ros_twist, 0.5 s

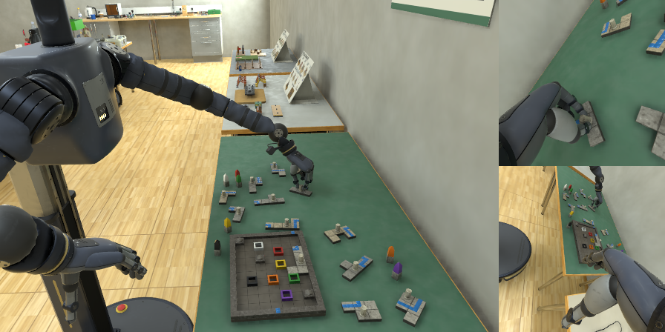R 250 -452 272, 1 0 -100, 50 86 0, 96, tips 15 -12 123, 21 106 124, 4 106 125, -13 107 122, -28 104 102. L 677 295 29, 0 0 -100, -88 47 0, 2, tips 15 -34 124, 16 -57 126, 6 -44 71, -10 -40 63, -21 -40 56. Base. Camera 522 -896 732, -3 89 -46, 100 2 -3

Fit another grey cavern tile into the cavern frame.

right_twist: {linear: {x: 0.000, y: 0.000, z: 0.000}, angular: {x: 0.00, y: 0.00, z: 0.00}}
right_gripper: {position: 0.096}
right_thumb: {thumb_x: 0.000, thumb_y: 0.000, thumb_z: 0.000}
right_index: {index_x: 0.000, index_y: 0.000, index_z: 0.000}
right_middle: {middle_x: 0.000, middle_y: 0.000, middle_z: 0.000}
right_ring: {ring_x: 0.000, ring_y: 0.000, ring_z: 0.000}
right_little: {little_x: 0.000, little_y: 0.000, little_z: 0.000}
left_twist: {linear: {x: -0.038, y: -0.091, z: 0.087}, angular: {x: 0.00, y: 0.00, z: -0.18}}
left_gripper: {position: 0.001}
left_thumb: {thumb_x: 0.000, thumb_y: 0.000, thumb_z: 0.000}
left_index: {index_x: 0.000, index_y: 0.000, index_z: 0.000}
left_middle: {middle_x: 0.001, middle_y: 0.000, middle_z: -0.008}
left_ring: {ring_x: 0.000, ring_y: 0.000, ring_z: -0.006}
left_little: {little_x: 0.000, little_y: -0.002, little_z: -0.006}
cmd_vel: {linear: {x: 0.000, y: 0.000}, angular: {z: 0.000}}
